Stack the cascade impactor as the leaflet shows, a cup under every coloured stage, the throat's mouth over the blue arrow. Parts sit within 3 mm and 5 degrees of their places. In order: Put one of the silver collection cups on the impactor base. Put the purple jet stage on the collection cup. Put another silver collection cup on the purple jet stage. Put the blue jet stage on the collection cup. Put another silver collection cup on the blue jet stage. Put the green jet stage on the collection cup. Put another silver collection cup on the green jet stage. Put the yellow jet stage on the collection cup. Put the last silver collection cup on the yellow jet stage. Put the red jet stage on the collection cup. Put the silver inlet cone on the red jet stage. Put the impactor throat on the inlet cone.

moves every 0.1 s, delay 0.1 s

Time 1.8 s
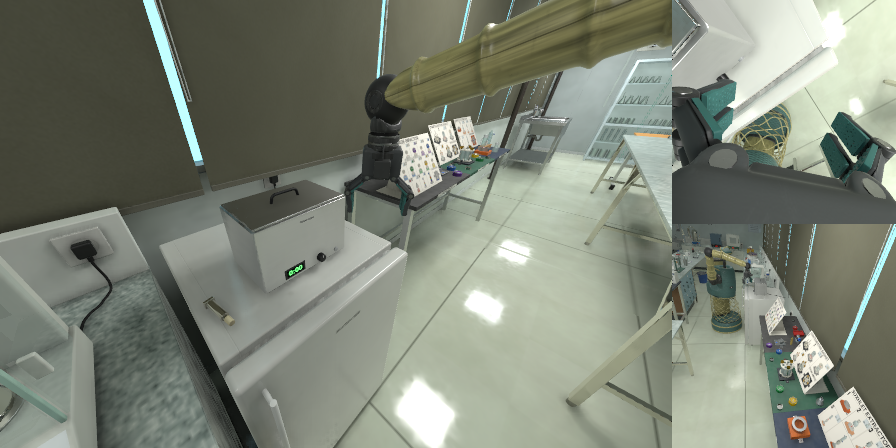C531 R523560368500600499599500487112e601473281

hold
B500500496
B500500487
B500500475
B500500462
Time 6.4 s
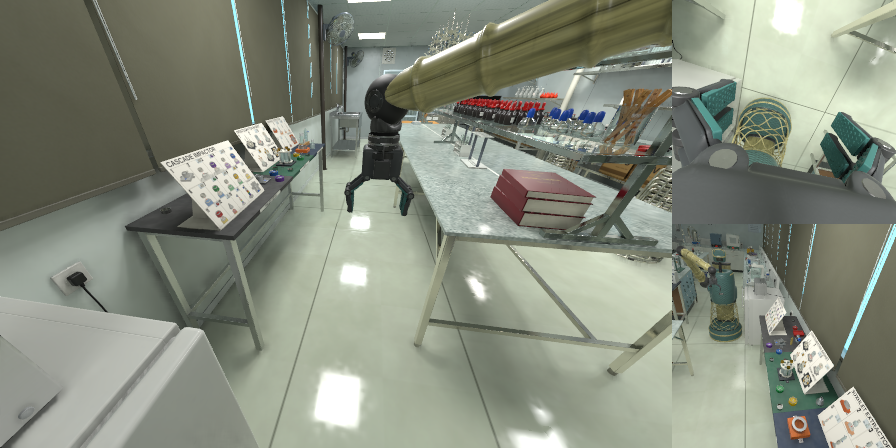C531 R523560368500600500599500487112e601473281

B565500504
B566500504
B568500504
B570500504
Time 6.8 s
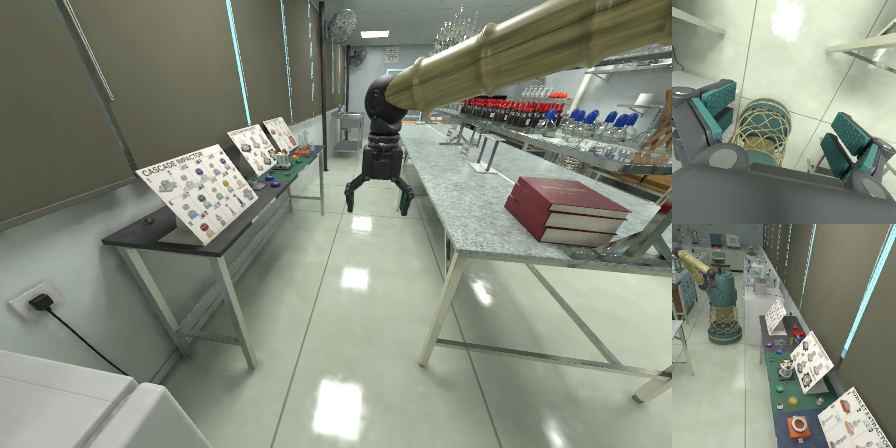C531 R523560368500600499599500487112e601473281

B571500504
B572501504
B574501504
B575500502
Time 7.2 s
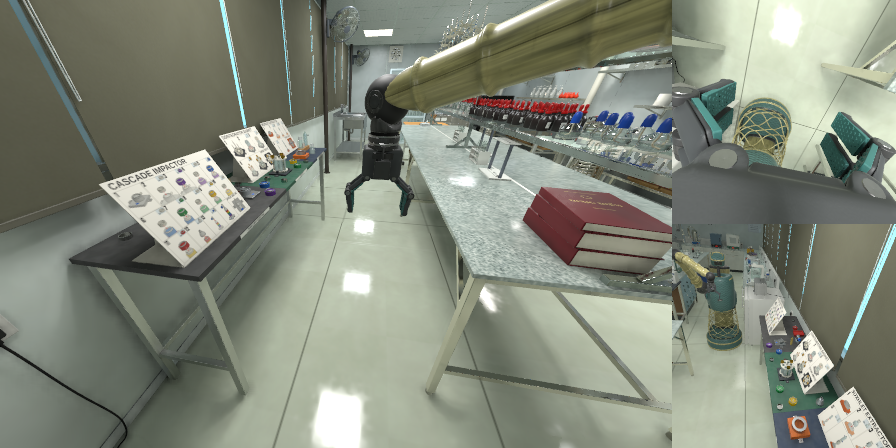C531 R523560368500600499599500487112e601473281

B575500502
B576500504
B577501505
B577501505
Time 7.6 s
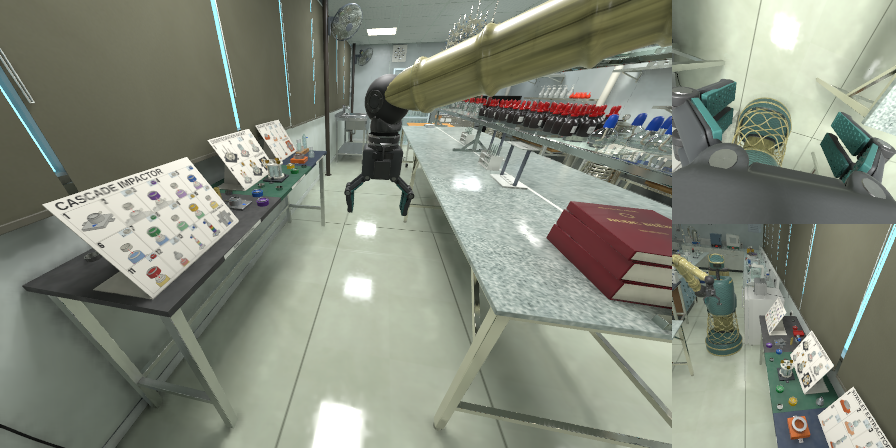C531 R523560368500600500599500487112e601473281

B577500502
B578500502
B578500504
B577500504
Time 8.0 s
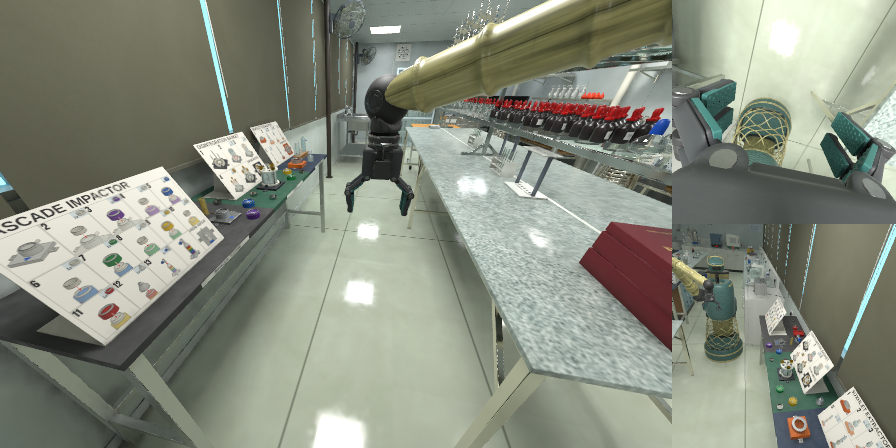C531 R523560368500600500599500487112e601473281

B577500505
B576501505
B576501504
B575500502
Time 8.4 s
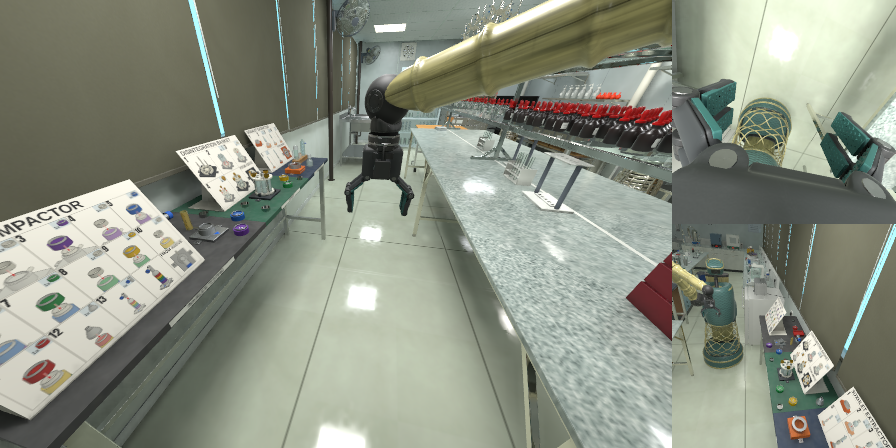C531 R523560368500600499599500487112e601473281

B574500502
B573500504
B572501504
B570501504
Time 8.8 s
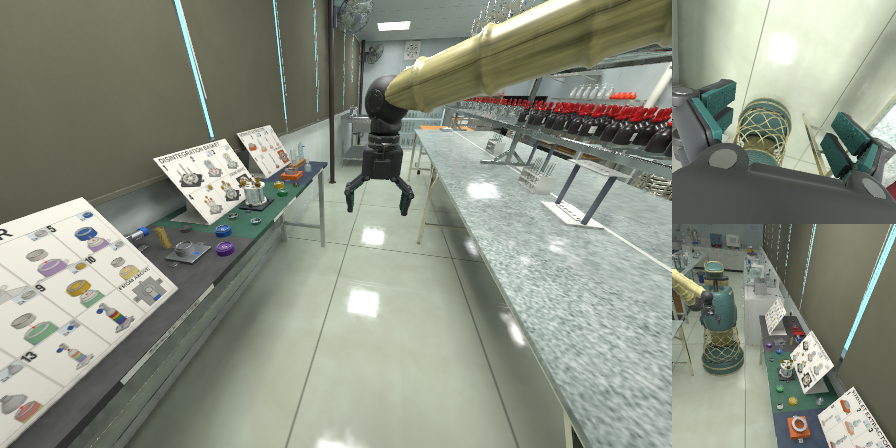C531 R523560368500600499599500487112e601473281

B569500502
B567500502
B565500504
B563500504
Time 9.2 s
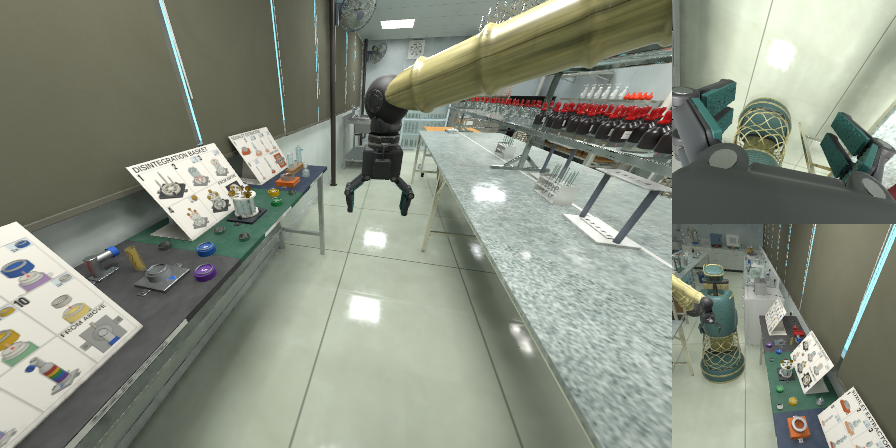C531 R523560368500600499599500487112e601473281

B562500504
B560500503
B557500503
B554500503
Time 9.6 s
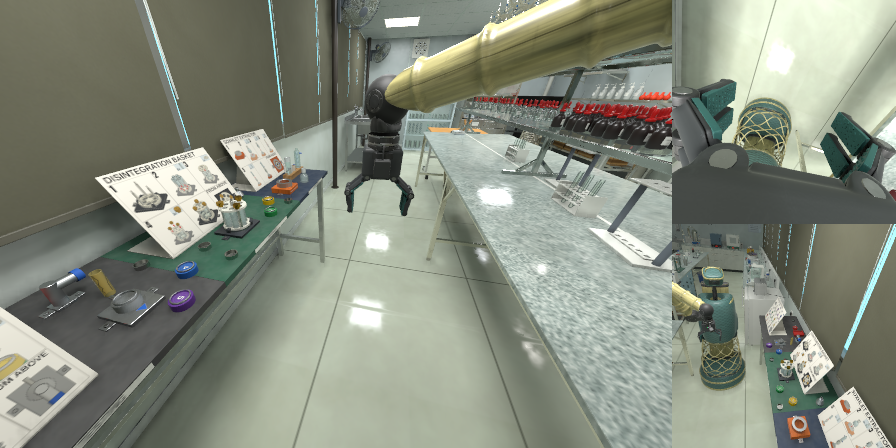C531 R523560368500600499599500487112e601473281

B552500503
B549501503
B547501503
B544500501
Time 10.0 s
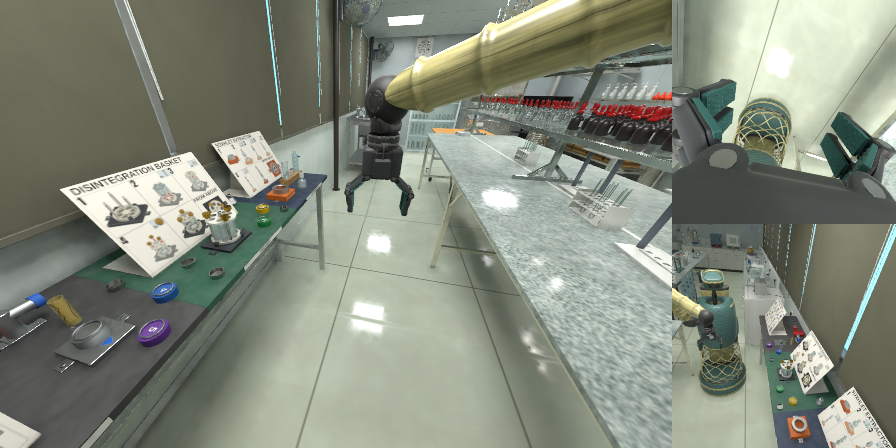C531 R523560368500600499599500487112e601473281

B541500500
B538500502
B535500502
B532500502
